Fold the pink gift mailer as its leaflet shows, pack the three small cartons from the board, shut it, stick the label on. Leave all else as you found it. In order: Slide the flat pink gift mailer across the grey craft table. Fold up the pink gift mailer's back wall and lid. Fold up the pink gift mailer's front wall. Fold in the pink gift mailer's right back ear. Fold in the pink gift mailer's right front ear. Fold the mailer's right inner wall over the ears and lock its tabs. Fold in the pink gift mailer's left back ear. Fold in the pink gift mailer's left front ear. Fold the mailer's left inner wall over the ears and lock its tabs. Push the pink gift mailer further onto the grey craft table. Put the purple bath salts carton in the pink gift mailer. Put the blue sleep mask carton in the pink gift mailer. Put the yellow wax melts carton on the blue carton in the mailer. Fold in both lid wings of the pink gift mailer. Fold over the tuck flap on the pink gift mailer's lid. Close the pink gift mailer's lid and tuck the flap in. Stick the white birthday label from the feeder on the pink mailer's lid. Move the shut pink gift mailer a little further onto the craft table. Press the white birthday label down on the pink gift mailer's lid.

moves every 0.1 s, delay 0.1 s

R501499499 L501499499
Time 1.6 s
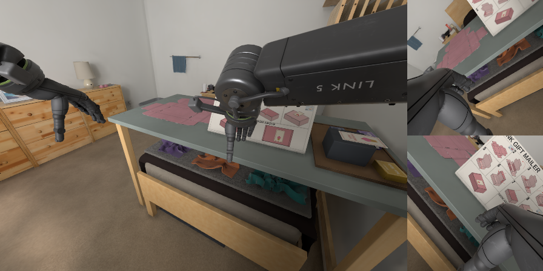C529 R518551332500600500530500595080t513490603i518589604m503590605r489590602l476588586e569497259 L429537330500600500469500405081t513510603i518411604m503410605r489410602l476412586e388515245 E518529

R501498499 L501498499
R501496499e499496501 L501495499e500496500
R500491499e499492501 L500491498e500492500
R500486498e499486501 L500486498e500487500
R500481498e500482501 L500481498e500482500
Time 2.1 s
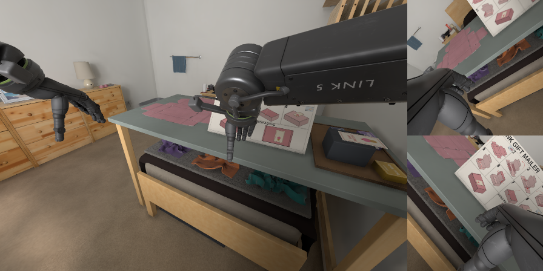C529 R518551332500600500530500595080t513490603i518589604m503590605r489590602l476588586e569497259 L429537330500600500469500405081t513510603i518411604m503410605r489410602l476412586e388515245 E518529

R501477498e500477500 L501476499e500477501
R501472499e500474500 L501471499e500474501
R501468499e500472500 L501467499e501472502
R501466499e500472500 L501466499e501471501
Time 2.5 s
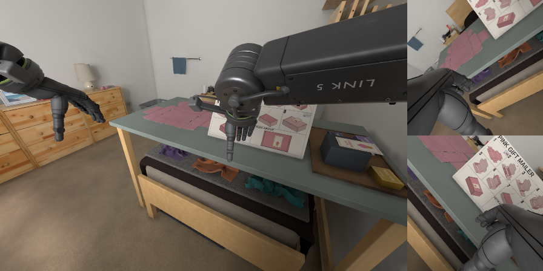C529 R518551331500600500530500595080t513490603i518589604m503590605r489590602l476588586e569497259 L429537330500600500469500405081t513510603i518411604m503410605r489410602l476412586e388515245 E518529

R501469499e500472500 L501469499e501471501
R500471499e499472500 L501471499e500472500
R500471499e499472500 L501471499e500472500
R500472499e499473501 L500472499e500473500
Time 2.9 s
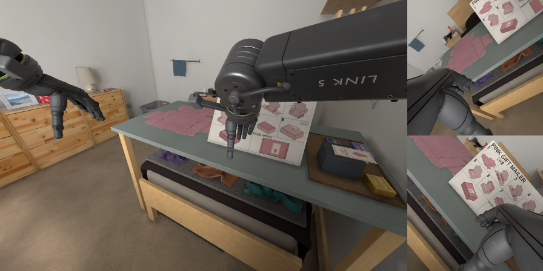C529 R518550332500600500530500595080t513490603i518589604m503590605r489590602l476588586e569497259 L429536330500600500469500405081t513510603i518411604m503410605r489410602l476412586e388514245 E518529

R501471499e500473500 L500472498e500473500
R501473498e500473501 L501473498e499474500
R501472498e500473500 L501472498e499473501
R501473498e500473501 L501472499e500473501
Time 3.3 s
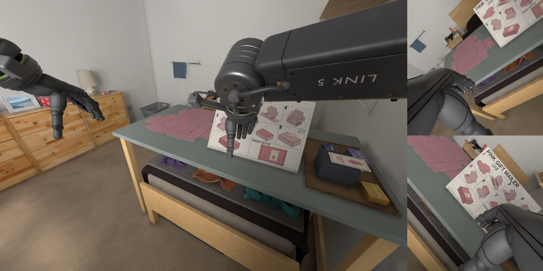C529 R518549332500600500530500595080t513490603i518589604m503590605r489590602l476588586e569497259 L429536330500600500469500405081t513510603i518411604m503410605r489410602l476412586e388514245 E518529

R501473499e500473501 L501473499e500473500
R501472499e499473501 L501472499e500472500
R500472499e499473501 L501472498e500473500
R500472499e499473501 L500472498e500473500
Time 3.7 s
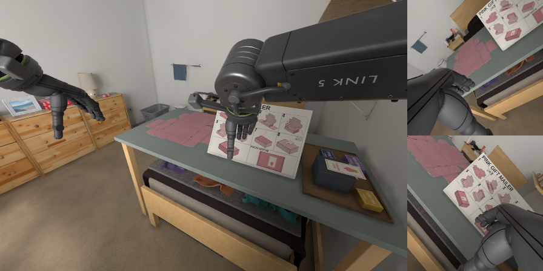C529 R518550332500600500530500595080t513490603i518589604m503590605r489590602l476588586e569496259 L429536330500600500469500405081t513510603i518411604m503410605r489410602l476412586e388513245 E518529

R500471498e499473500 L500471498e500473501
R501472498e500473500 L500472499e500473501
R501473499e500473500 L501472499e500473501
R501472499e500473501 L501472499e500473501
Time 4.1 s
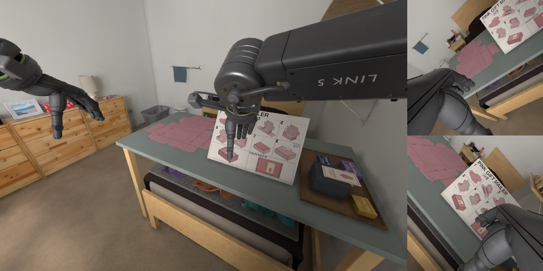C529 R518549331500600500530500595080t513490603i518589604m503590605r489590602l476588586e569497259 L429536330500600500469500405081t513510603i518411604m503410605r489410602l476412586e388514245 E518529

R501473499e500473501 L501472499e500473501
R501472498e500473501 L501472498e500473501
R501472498e500473500 L501472498e500473500
R501473498e499473501 L501473498e500474500
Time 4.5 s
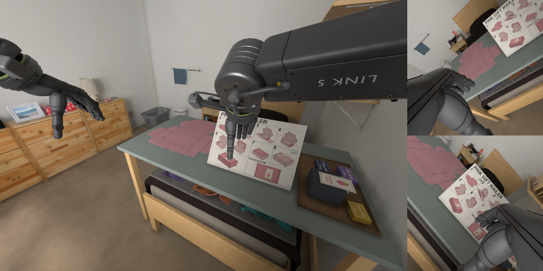C529 R518550332500600500530500595080t513490603i518589604m503590605r489590602l476588586e569497259 L429536330500600500469500405081t513510603i518411604m503410605r489410602l476412586e388514245 E518529

R501472499e499473501 L501472498e500473501
R500473499e499473501 L501473499e500473501
R500472499e499473501 L501472499e500473501
R500473498e500473501 L501473499e500473500
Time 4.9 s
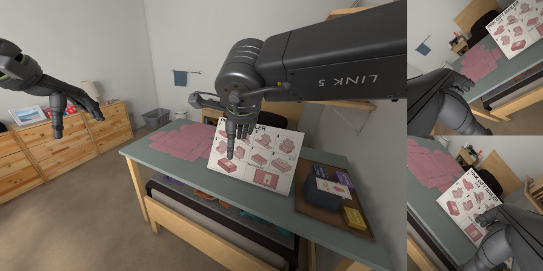C529 R518550332500600500530500595080t513490603i518589604m503590605r489590602l476588586e569497259 L429536330500600500469500405081t513510603i518411604m503410605r489410602l476412586e388514245 E518529

R501472498e500473500 L501471498e500473500
R501473498e500473500 L501472498e500473500
R501473498e500473501 L501472498e500474500
R501475499e500473501 L500475498e499474500
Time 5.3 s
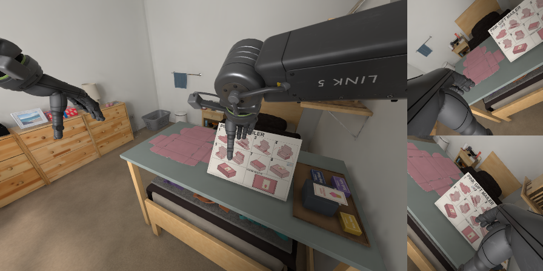C529 R518550331500600500530500595080t513490603i518589604m503590605r489590602l476588586e569497259 L429536330500600500469500405081t513510603i518411604m503410605r489410602l476412586e388514245 E518529

R501478499e500474502 L500478499e498475500
R501483499e499479502 L500483499e499480500
R501488498e499486501 L501488498e499486500
L501493498
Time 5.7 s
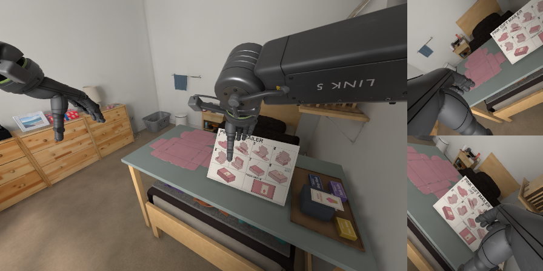C529 R518551332500600500530500595080t513490603i518589604m503590605r489590602l476588586e569497259 L429537331500600500469500405081t513510603i518411604m503410605r489410602l476412586e388515245 E518529

hold
hold
hold
hold
B501502500
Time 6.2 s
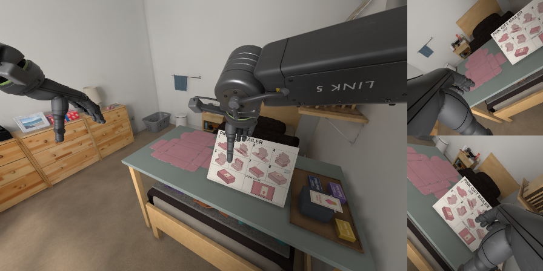C529 R518551331500600500530500595080t513490603i518589604m503590605r489590602l476588586e569497259 L429538330500600500469500405081t513510603i518411604m503410605r489410602l476412586e388515245 E518529

B503507499
B505512498
B506517497
B508522496
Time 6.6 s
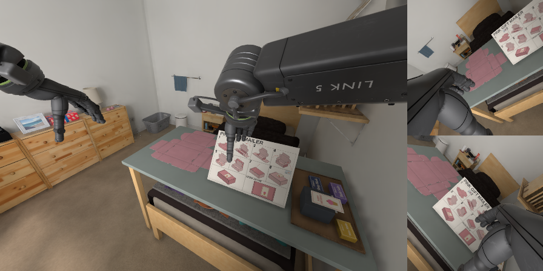C529 R518551332500600500530500595080t513490603i518589604m503590605r489590602l476588586e568497260 L429537331500600500469500405081t513510603i518411604m503410605r489410602l476412586e387515246 E518529

B510527495
B512531495
B514535494
B516539493
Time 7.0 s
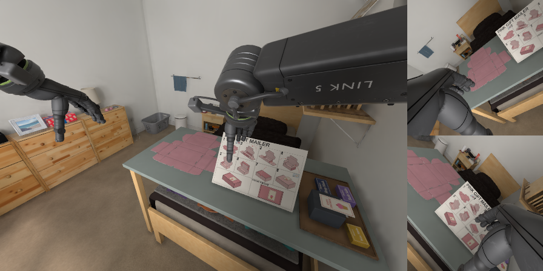C529 R518551332500600500530500595080t513490603i518589604m503590605r489590602l476588586e568497260 L429537331500600500469500405081t513510603i518411604m503410605r489410602l476412586e387515246 E518529

B517543493
B518546492
B519549492
B521552491
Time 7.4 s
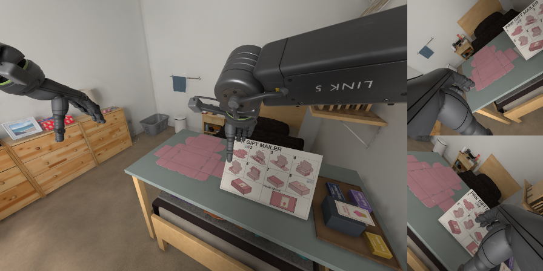C529 R518551332500600500530500595080t513490603i518589604m503590605r489590602l476588586e566497261 L429537331500600500469500405081t513510603i518411604m503410605r489410602l476412586e385515247 E518529

B522555491
B523558490
B523559490
B524561489
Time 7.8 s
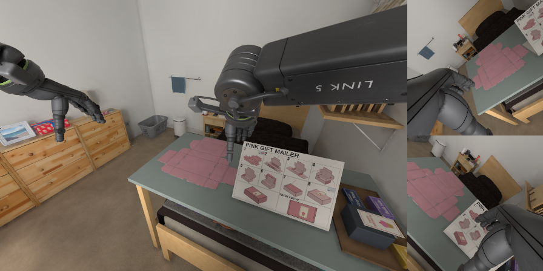C529 R518551332500600500530500595080t513490603i518589604m503590605r489590602l476588586e568497260 L429537331500600500469500405081t513510603i518411604m503410605r489410602l476412586e387515245 E518529

B524562489
B525563489
B525562490
B525563490
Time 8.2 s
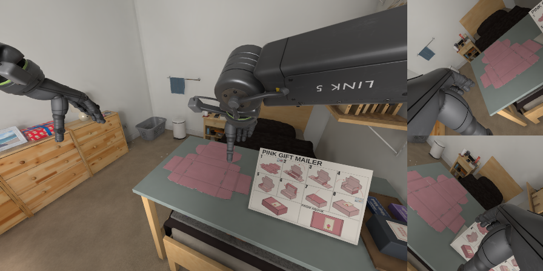C529 R518551331500600500530500595080t513490603i518589604m503590605r489590602l476588586e569497259 L429537330500600500469500405081t513510603i518411604m503410605r489410602l476412586e388515245 E518529

B525562489
B524561489
B524560490
B523559490
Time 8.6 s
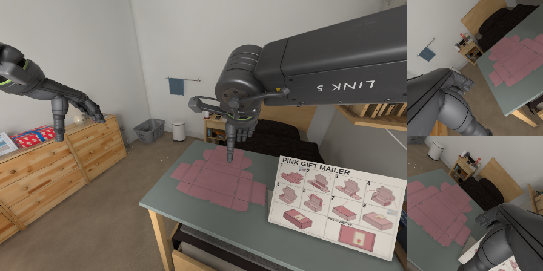C529 R518551331500600500530500595080t513490603i518589604m503590605r489590602l476588586e569497259 L429538330500600500469500405081t513510603i518411604m503410605r489410602l476412586e388515245 E518529

B523557490
B521554491
B520552492
B519549492
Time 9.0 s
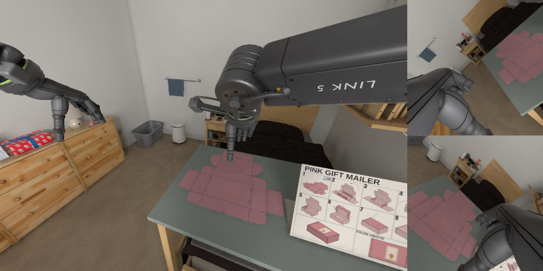C529 R519551331500600500530500595080t513490603i518589604m503590605r489590602l476588586e569497259 L429538330500600500469500405081t513510603i518411604m503410605r489410602l476412586e388515245 E518529

B518545492
B517541492
B515538493
B513534494
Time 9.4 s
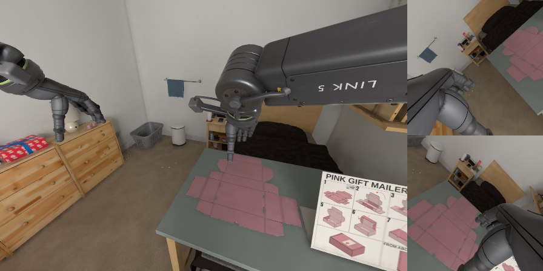C529 R519551331500600500530500595080t513490603i518589604m503590605r489590602l476588586e570497259 L429537330500600500469500405081t513510603i518411604m503410605r489410602l476412586e388515245 E518529

R501499498 B511530495
B510525496
B508520497
B506515498
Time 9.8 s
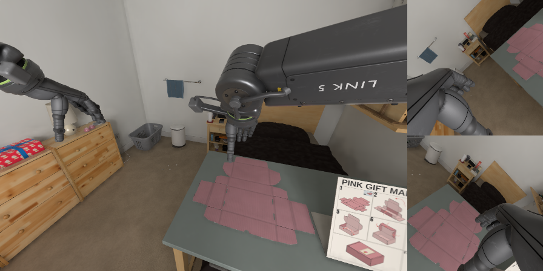C529 R519551331500600500530500595080t513490603i518589604m503590605r489590602l476588586e570497259 L429537330500600500469500405081t513510603i518411604m503410605r489410602l476412586e388515244 E518529

B504511498
hold
hold
hold
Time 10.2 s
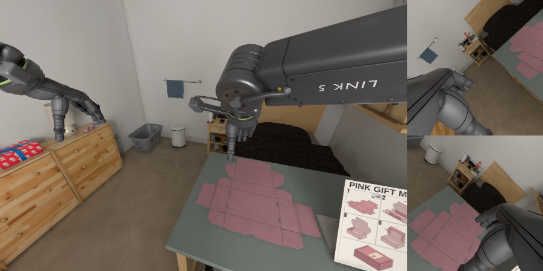C529 R519551331500600500530500595080t513490603i518589604m503590605r489590602l476588586e570497258 L429537330500600500469500405081t513510603i518411604m503410605r489410602l476412586e388515244 E518529

hold
hold
hold
hold
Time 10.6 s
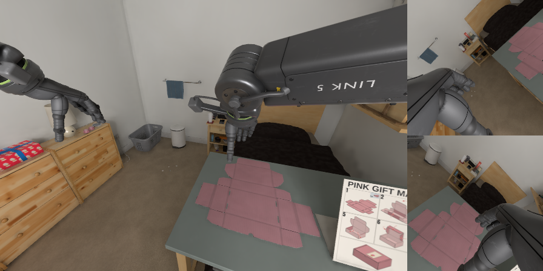C529 R518551332500600500530500595080t513490603i518589604m503590605r489590602l476588586e569497260 L429537330500600500469500405081t513510603i518411604m503410605r489410602l476412586e387515245 E518529

hold
hold
E498502
E486519
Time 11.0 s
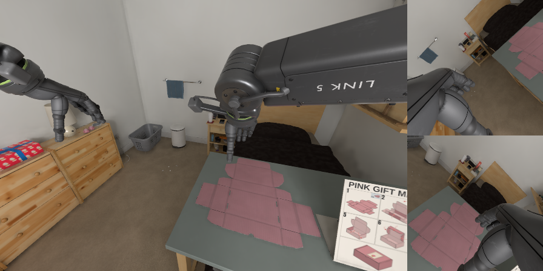C529 R518551331500600500530500595080t513490603i518589604m503590605r489590602l476588586e569497259 L429537330500600500469500405081t513510603i518411604m503410605r489410602l476412586e388515245 E518529

E464547
E444573
E436584
E445572
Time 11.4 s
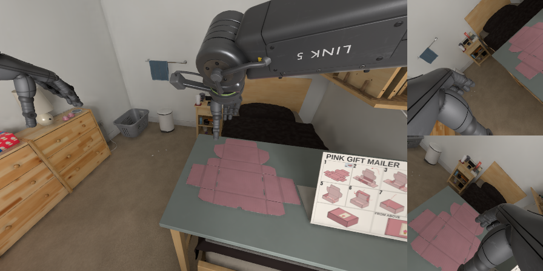C538 R506548334500600500519500598080t513490603i518589604m503590605r489590602l476588586e565493269 L417534323500600500481500402081t513510603i518411604m503410605r489410602l476412586e387511233 E511538

hold
hold
hold
hold
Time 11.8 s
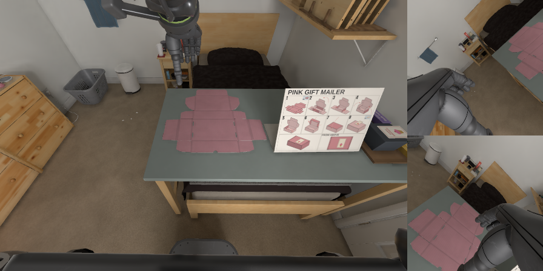C552 R486543337500600500500500600080t513490603i518589604m503590605r489590602l476588586e556489283 L401529309500600500500500400081t513510603i518411604m503410605r489410602l476412586e388507215 E500552

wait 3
L501500499
L499502501
L495508504e493507505
L489517510500499499500e487514510
